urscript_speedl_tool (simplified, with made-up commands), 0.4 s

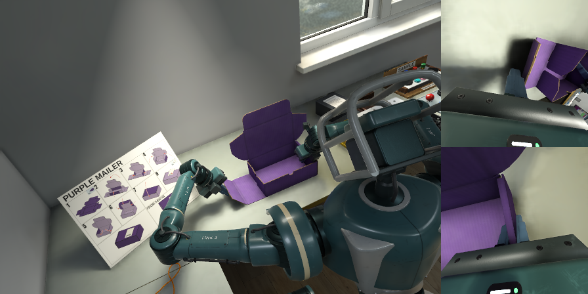R 183 876 957, -17 88 44, 93 0 36, 9. L -141 869 820, 47 86 19, 80 -51 31, 0. Base. Camera 1698, -12 61 78, 98 19 0

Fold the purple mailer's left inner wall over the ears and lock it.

right: speedl(in_tool([0.000, 0.000, 0.000, 0.00, 0.00, 0.00]), a=5)
right: rq_move(240)
left: speedl(in_tool([0.000, 0.045, 0.009, -0.04, -0.01, 0.00]), a=5)
left: rq_move(253)
set_base([0.000, 0.000, 0.000])
